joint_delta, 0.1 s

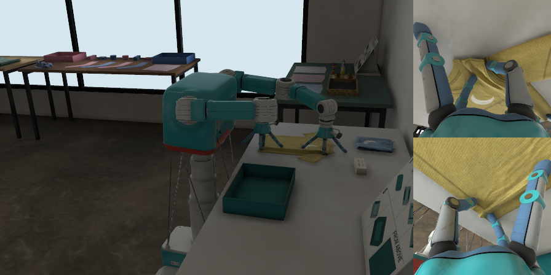R joints 97 14 -84 106 -92 78 18, 294 54 13, 1 0 -100, 4 -100 0, 31, tips 0 -21 123, 93 0 111, 0 24 122, -96 0 109. L joints 90 17 -78 47 -89 84 -42, 585 62 13, 0 0 -100, 3 -100 0, 28, tips 0 19 123, 93 0 111, 0 -22 122, -97 0 108. Torso joints 346. Base. Camera 699 -1791 781, -33 88 -35, 94 34 -4

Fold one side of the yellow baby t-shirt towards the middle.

R498499497498499499498494t500504501i503500497m500497501r499500500 L497497498495499499497493t500497501i504500497m500503501r500500500 B500500500
